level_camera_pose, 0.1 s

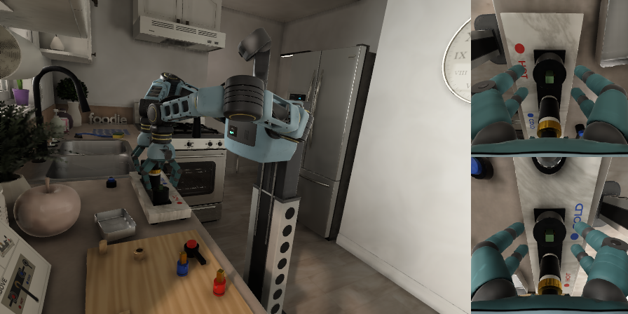R -309 305 958, -1 100 0, 87 0 49, 66, tips 18 -41 131, 19 41 131, -19 41 131, -19 -41 131. L -217 305 794, 0 100 0, -87 0 -48, 66, tips 18 41 131, 19 -41 131, -19 -41 131, -19 41 131. Base. Camera 412, 2 24 97, 100 -9 0
R423576490499600500587500549066t500500500i500500500m500500500r500500500 L446576449500600500413500452066t500500500i500500500m500500500r500500500 B500500500

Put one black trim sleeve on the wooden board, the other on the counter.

R423579490499600500587500549057t500505500i500495500m500495500r500505500 L446579448500600500413500452056t500494500i500505500m500505500r500494500
